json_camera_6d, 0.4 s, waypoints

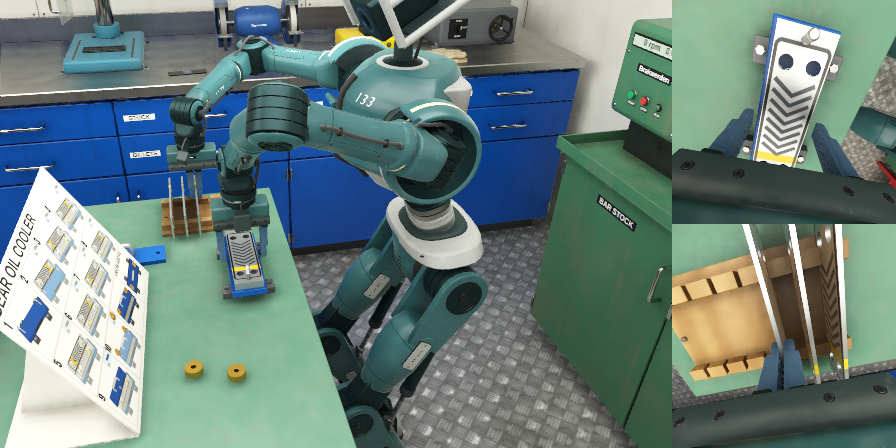R -338 -75 1466, -2 85 52, -97 11 -21, 3. L -191 57 1249, -2 85 53, 97 -11 21, 72. Base. Camera 750, 2 -85 -52
{"right": {"position": [-0.338, -0.075, 1.466], "rotation": [0.236, 0.508, -0.828, -0.971, 0.107, -0.211], "gripper": 0.003}, "left": {"position": [-0.191, 0.057, 1.249], "rotation": [-0.242, -0.517, 0.821, 0.970, -0.113, 0.214], "gripper": 0.072}, "base": [0.000, 0.000, 0.000]}

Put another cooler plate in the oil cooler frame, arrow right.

{"right": {"position": [-0.323, -0.141, 1.409], "rotation": [0.052, 0.517, -0.855, -0.983, 0.178, 0.048], "gripper": 0.000}, "left": {"position": [-0.199, -0.012, 1.225], "rotation": [-0.006, -0.524, 0.852, 1.000, 0.010, 0.013], "gripper": 0.072}, "base": [0.000, 0.000, 0.000]}
